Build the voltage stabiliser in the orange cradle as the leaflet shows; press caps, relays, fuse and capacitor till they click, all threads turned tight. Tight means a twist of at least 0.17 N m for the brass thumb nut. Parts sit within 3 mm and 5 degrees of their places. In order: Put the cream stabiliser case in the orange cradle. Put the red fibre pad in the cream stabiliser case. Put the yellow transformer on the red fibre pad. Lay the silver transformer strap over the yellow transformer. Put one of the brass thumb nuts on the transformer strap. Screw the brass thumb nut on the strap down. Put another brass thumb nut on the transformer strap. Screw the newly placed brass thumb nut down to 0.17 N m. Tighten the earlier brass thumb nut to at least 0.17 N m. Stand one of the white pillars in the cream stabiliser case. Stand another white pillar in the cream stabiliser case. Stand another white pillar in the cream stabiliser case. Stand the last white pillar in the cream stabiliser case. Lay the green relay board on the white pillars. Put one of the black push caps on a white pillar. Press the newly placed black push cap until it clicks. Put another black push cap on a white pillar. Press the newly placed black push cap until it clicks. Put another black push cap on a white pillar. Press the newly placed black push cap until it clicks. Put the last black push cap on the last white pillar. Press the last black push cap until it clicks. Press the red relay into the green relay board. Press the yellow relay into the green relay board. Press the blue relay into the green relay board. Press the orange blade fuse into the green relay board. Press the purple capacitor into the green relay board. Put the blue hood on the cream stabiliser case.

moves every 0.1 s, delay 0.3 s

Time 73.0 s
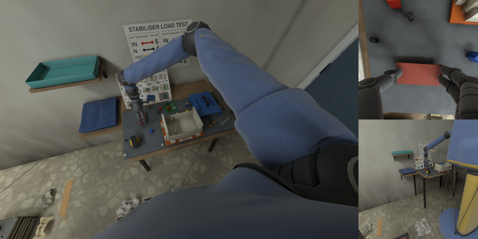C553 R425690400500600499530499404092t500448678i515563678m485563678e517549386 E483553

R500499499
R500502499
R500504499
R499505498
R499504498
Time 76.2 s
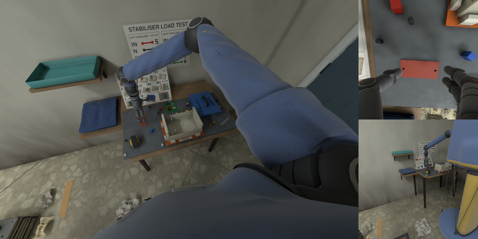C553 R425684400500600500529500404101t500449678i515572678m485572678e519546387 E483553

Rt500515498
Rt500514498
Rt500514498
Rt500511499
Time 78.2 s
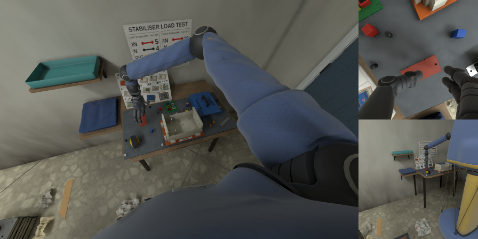C553 R428684400499600497470497405049t500500670i515572678m485572678e526553388 E483553

R504500500499535501500e516517500
R503504499499527501500e512515500
R502510498499518501500
R500512499500510501500
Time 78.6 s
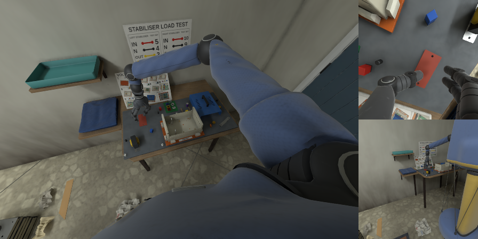C553 R431684401495600496419494442049t500500670i515572678m485572678e534561389 E483553

R500511499500505500500
R500508498
hold
hold
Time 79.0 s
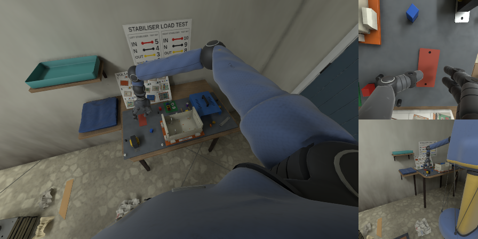C553 R431688401492600497405492469049t500500670i515572678m485572678e538567389 E483553

hold
R500499499
hold
hold
hold
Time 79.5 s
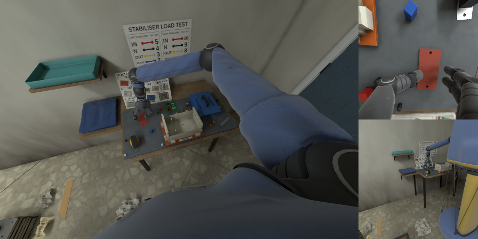C553 R432690401493600497405492470049t500500670i515572678m485572678e538568389 E483553

R500500499501500500500
R500502499
R501503499
R501504500
R500504500
R499504499
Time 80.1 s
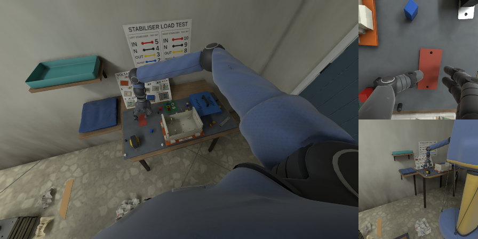C553 R432691401493600498405492470049t500500670i515572678m485572678e538569389 E483553

R499504499
R500505499
R500505498
R499505498
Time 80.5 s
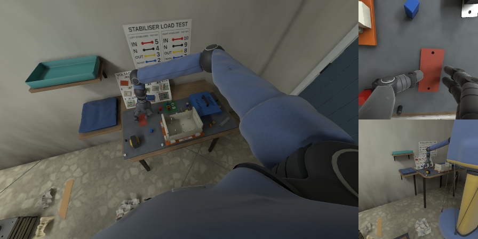C553 R432693401493600498405492470049t500500670i515572678m485572678e538570389 E483553

R499503499
R499498499t500499501
Rt500498502i500501500
R499499499t500498503
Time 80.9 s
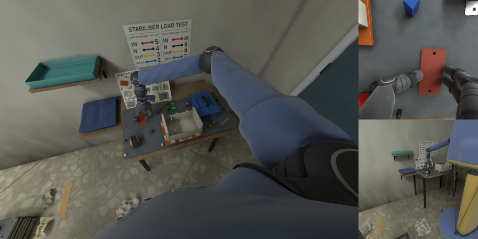C553 R432695401493600498405493470049t500500670i515572678m485572678e537572389 E483553

Rt500500501
Rt500499501
Rt500498501i500499500
Rt500497501i500493501m500491501
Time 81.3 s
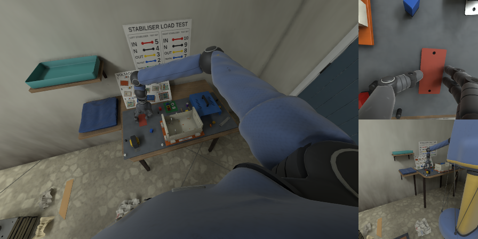C553 R432695401493600498405492470050t500500671i515573678m485572678e537571389 E483553

Rt500499500i500488502m500488502
Rt500499500i500488502m500488502
Rt500499500i500488501m500488501
Ri500488501m500488501
Rt500501500
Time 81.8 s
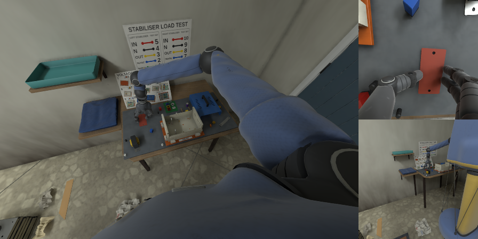C553 R432695401493600498405492470046t500499671i515568679m485568679e537571389 E483553

Rt500502500i500492501m500493501
Ri500494500m500495500
Rt500502500i500495500m500496500
hold
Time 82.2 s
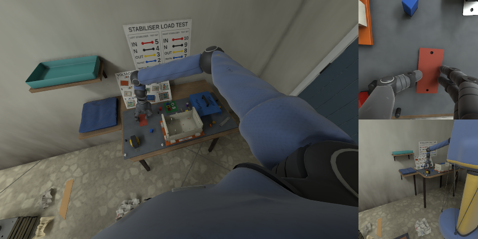C553 R432694401492600498405492470040t500498671i515562680m485561680e538571389 E483553

hold
hold
R501494498
R501485498
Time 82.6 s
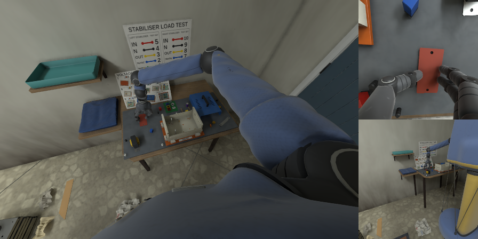C553 R432694401492600498405491470038t500499672i515560680m485560679e538571389 E483553

R500469499t500501498
R500456499
R500459499t500500499
R500478499
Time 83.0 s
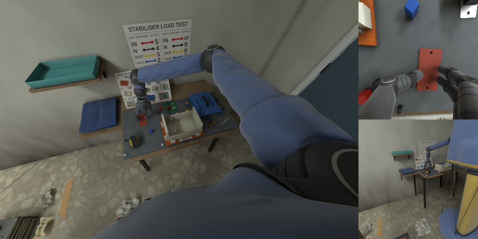C553 R432690401492600498405492470034t500500671i515557680m485557680e539570389 E483553

hold
hold
hold
R499499498
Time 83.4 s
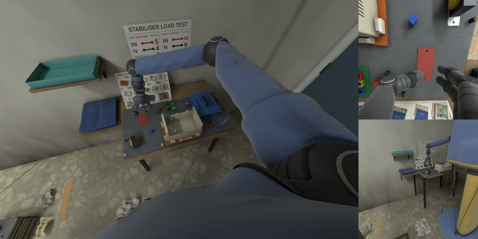C553 R432678401492600498405492470033t500501670i515557680m485557680e540562390 E483553

R500498498
hold
hold
hold
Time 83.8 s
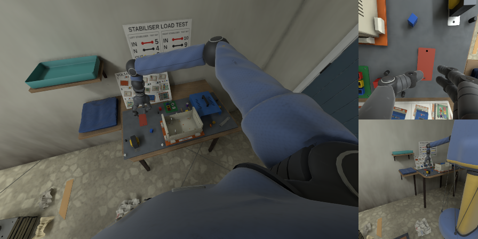C553 R432678401493600498405492470033t500501670i515557680m485557680e540562390 E483553

R500505499
R501513499500501500500
R501521499
R500524499
R500521498
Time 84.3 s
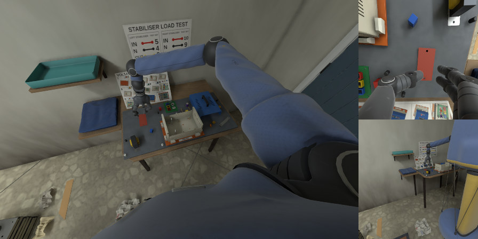C553 R433679401493600498405492470033t500501670i515557680m485557680e540563390 E483553

R500514499
R500506499
hold
hold
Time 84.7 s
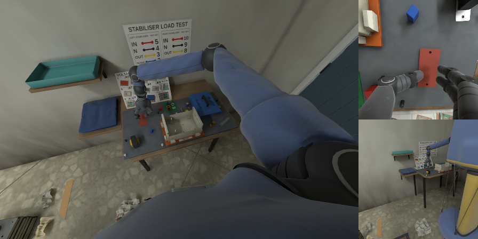C553 R433688401493600497405492471033t500501670i515557680m485557680e539569389 E483553

hold
Ri500512499m500512499
hold
Ri500512499m500512499
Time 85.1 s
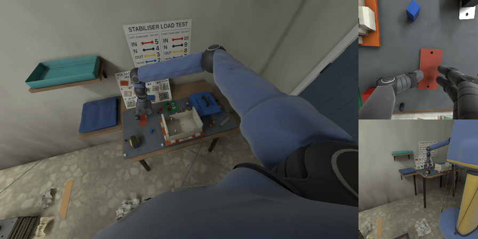C553 R433690401493600498405492471033t500501670i515557680m485557680e540570389 E483553

Ri500508499m500508499
hold
hold
hold
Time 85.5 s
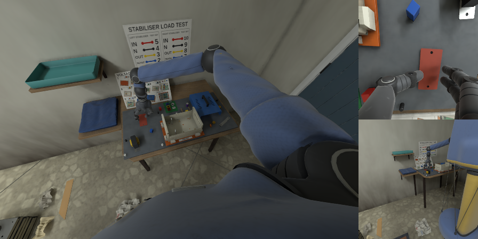C553 R433690401493600498405492471046t500501670i515569679m485569679e540570389 E483553

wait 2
R499500499
R499502499
R499504499
R499504499
R499504499
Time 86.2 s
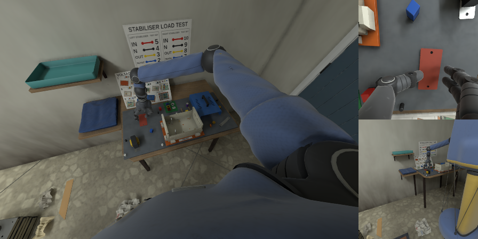C553 R433690401493600498405492471049t500501670i515572679m485572678e540570389 E483553

R499504499
R500504499
R500504499
R500504499
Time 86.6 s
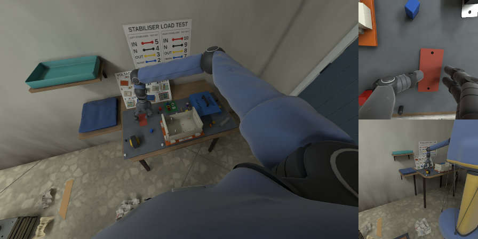C553 R433693401493600498405492471049t500501670i515572679m485572678e539572389 E483553

R499504499
R499503499
R500498499t500498502
R499498499t500496504
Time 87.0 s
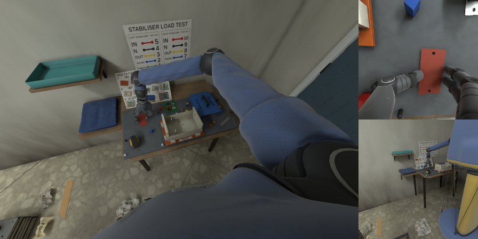C553 R433695401493600498405492471049t500501670i515572679m485572678e539573389 E483553

R499499499
Rt500498501
hold
Rt500498500
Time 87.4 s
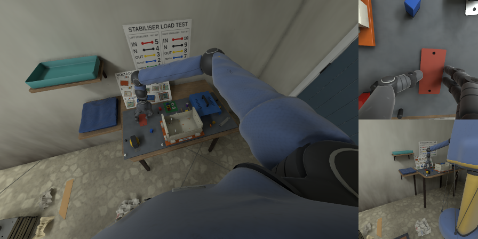C553 R433695401493600498405492471051t500499671i515573678m485573678e539573389 E483553

Ri500494500m500493500
Rt500501500i500488502m500488502
Ri500488502m500488502
Ri500488501m500488501
R500500499500500500500i500488501m500488501
Rm500490501
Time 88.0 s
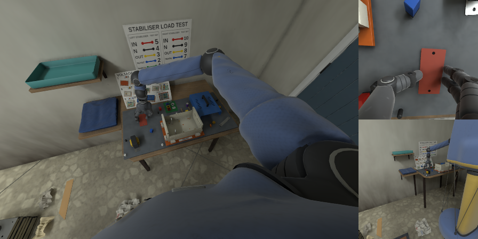C553 R433695401493600498405492471047t500499671i515568679m485568679e539573389 E483553

Rt500500501i500494501m500495501
Rt500499501i500496501
Ri500497500m500497500
R501502499
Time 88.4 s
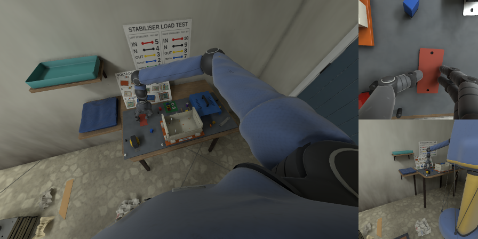C553 R432694401492600498405491471039t500499671i515561680m485561680e539573389 E483553

hold
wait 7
R501491499
R501479499
R500461499t500501498
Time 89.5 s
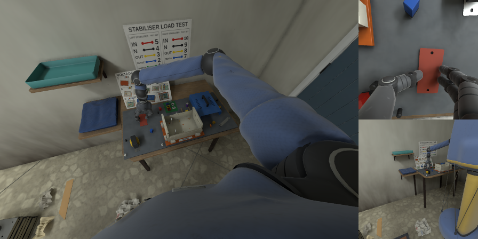C553 R432694401491600497405491471038t500500672i515561680m485560680e540574389 E483553

R500449498e501467504
R500454498e501463503
R500475498e499478501
hold
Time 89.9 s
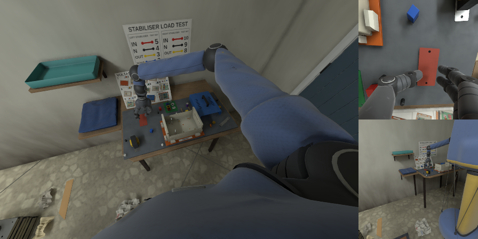C553 R433683401492600498405491471036t500499671i515558680m485558680e541569389 E483553

hold
hold
hold
R499507498
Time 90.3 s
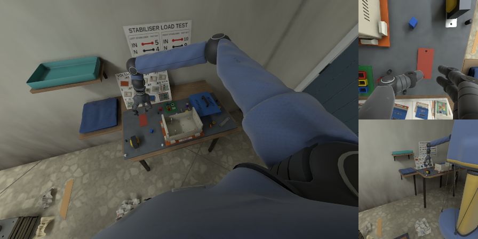C553 R433676401492600498405492471035t500500670i515558680m485558680e542560391 E483553

R498517498500500501500
R498527498
R499531499
R499526499
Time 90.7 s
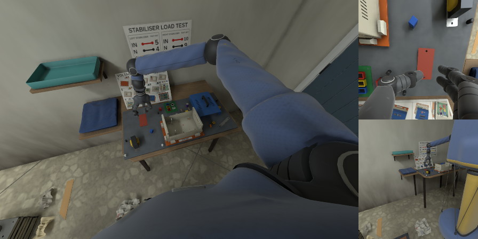C553 R433678401492600498405492471035t500500670i515558680m485558680e541561390 E483553

R499517499
R500507499
hold
hold
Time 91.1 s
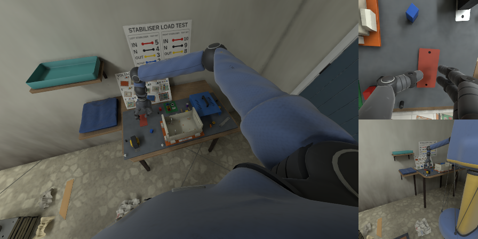C553 R433690401492600497405491471035t500500670i515558680m485558680e540569389 E483553

hold
Ri500510499m500510499
hold
Ri500509498m500509498
Rm500504499
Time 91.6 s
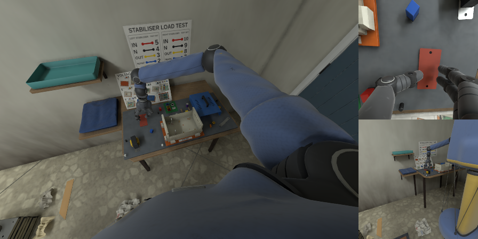C553 R433691401491600498405491471035t500500670i515558680m485558680e540570389 E483553

hold
hold
hold
hold
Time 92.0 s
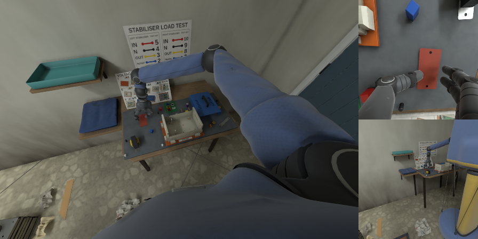C553 R433691401491600497405491471045t500500670i515568678m485568678e540570389 E483553

hold
R499500499
R499502499
R500504499
R500505499
R500505499
R500504499
R500504499e496500500
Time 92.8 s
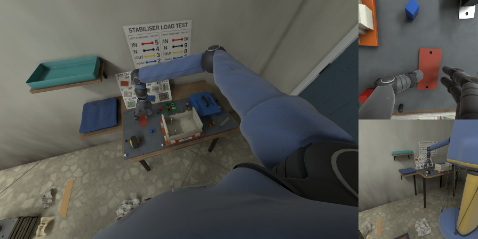C553 R433692401491600497405491471046t500500670i515569678m485568678e540571389 E483553

R500504499e496500500
R499504499e498504499
R499504499
R500503499
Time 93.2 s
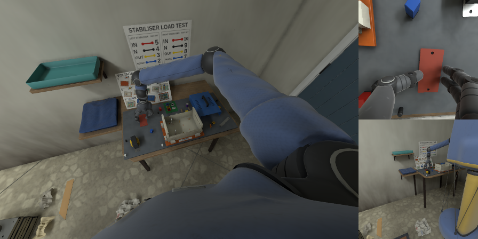C553 R433695401491600497405491471046t500500670i515569678m485568678e539571389 E483553

R500498499t500499502
hold
Rt500498503
Rt500498502
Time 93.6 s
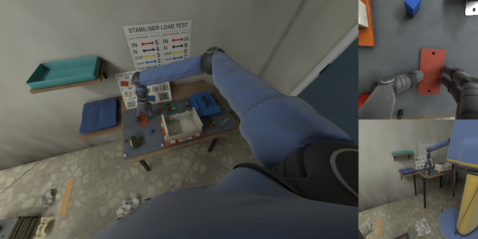C553 R433697401491600498405491471045t500501669i515569678m485569678e539572389 E483553

Rt500496502
Rt500495502
R499500499t500497500i500488501m500488501
Rt500500499
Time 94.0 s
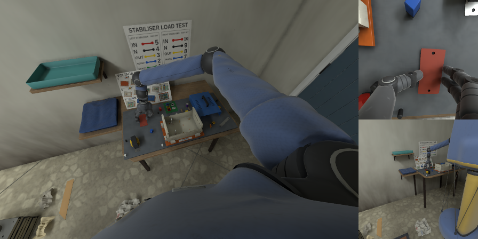C553 R433696401491600498405491471047t500499672i515569678m485569678e539572389 E483553

Ri500488501m500488501
Rt500502499i500488500m500488500
Rt500503500i500488500m500488500
Rt500502499i500488500m500488500
Rt500502500i500488500m500488500
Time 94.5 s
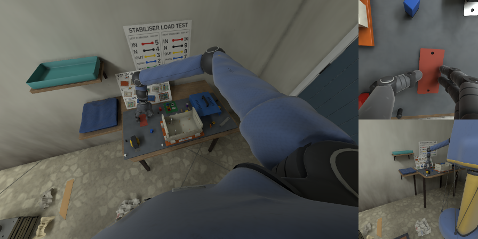C553 R433696401491600497405491471040t500498671i515560679m485561679e539572389 E483553

Rt500501500
Rt500502500
hold
hold
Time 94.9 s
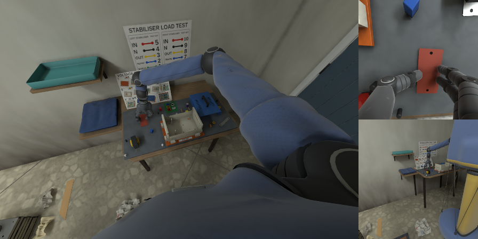C553 R432696401491600497405490471035t500498672i515556679m485556679e540572389 E483553

R502492499
R502480499
R500464499
R500453498
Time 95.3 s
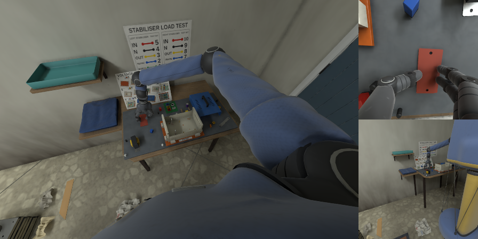C553 R433695401491600497405491471035t500497672i515555679m485555679e539572389 E483553

R500446498e504465503
R502448497e501452503
R508451496
R516458493e514459500
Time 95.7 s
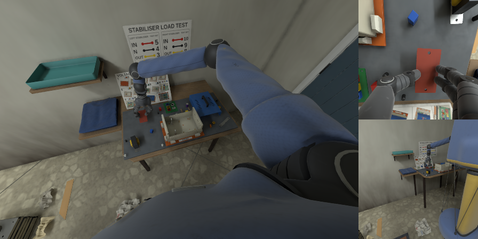C553 R433680401491600498405491471035t500495674i515552679m485552679e542565390 E483553

R526467490e521460499
R532476486e530473499
R541486482e538488498
R547492479
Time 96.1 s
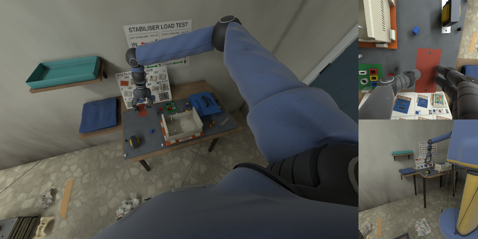C553 R438660399491600498405491471035t500494674i515552679m485552679e547546391 E483553

R550497478
R550498479
R549500478e547500493
R550500478
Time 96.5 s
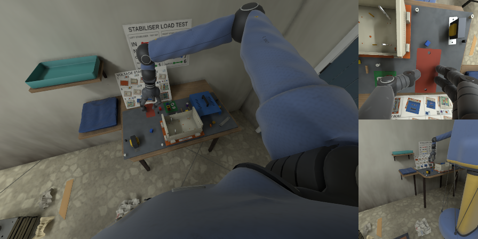C553 R456655391491600498405490471035t500494674i515552679m485552679e563537390 E483553

R549499478
R547502479
R540506482
R531513486e527506491
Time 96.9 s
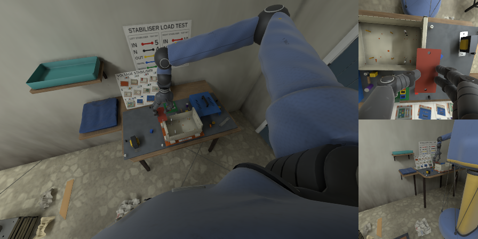C553 R477656383490600498405490471035t500494674i515552679m485552679e583537387 E483553

R521521489e519512494
R513525493e510516497
R506523495e504516499
R502515498e502512499
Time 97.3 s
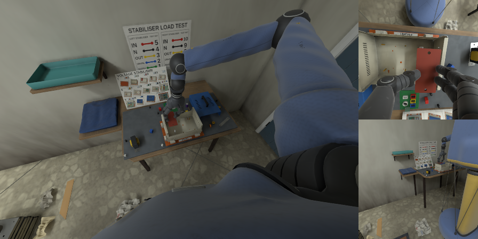C553 R492660376491600498405491471035t500494674i515552679m485552679e599540382 E483553

R501510498
R500501499500500500500
hold
hold
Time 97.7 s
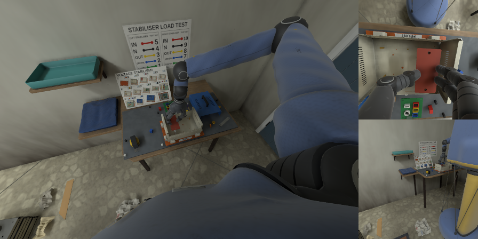C553 R495668375491600498405491471035t500494674i515552679m485552679e602543382 E483553

hold
hold
hold
hold
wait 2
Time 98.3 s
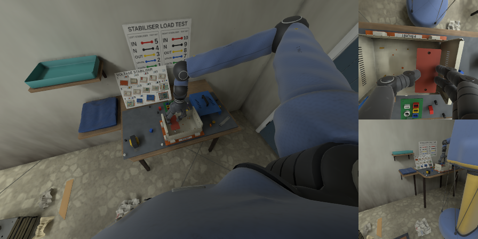C553 R495668375491600497405491471035t500494674i515552679m485552679e602544382 E483553

R497499498
R496500498
R496500498500499499500
R497500498
R498501499
R499502499
R500502499
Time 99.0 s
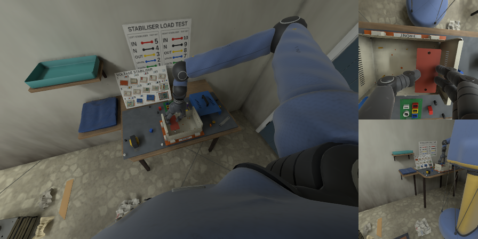C553 R494668375492600497405491471035t500494674i515552679m485552679e600544382 E483553

R500502498
R499502498
R499501499
R499500499
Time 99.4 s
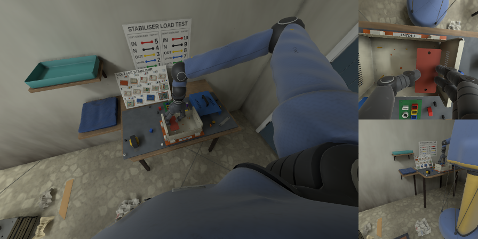C553 R494669375492600497405492470035t500494674i515552679m485552679e599545383 E483553

hold
hold
hold
R499509499
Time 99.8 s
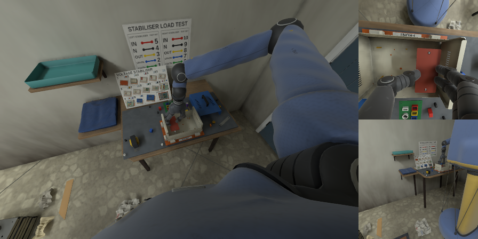C553 R494670375492600497405492470035t500494674i515552679m485552679e599546383 E483553

R499520499
R500526499
R500527499501500500500t500507495e497515501
R500526498t500510493i500491500m500491500
R499524498t500512492
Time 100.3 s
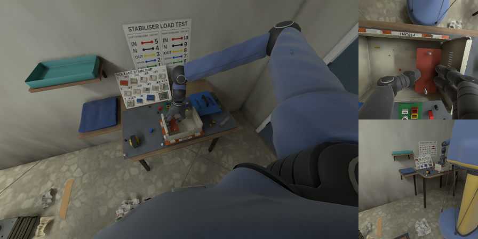C553 R494675375492600497405492470035t500494674i515552679m485552679e599549383 E483553

R499517498t500516490i500490499
R499510499m500490499
R499503499
hold
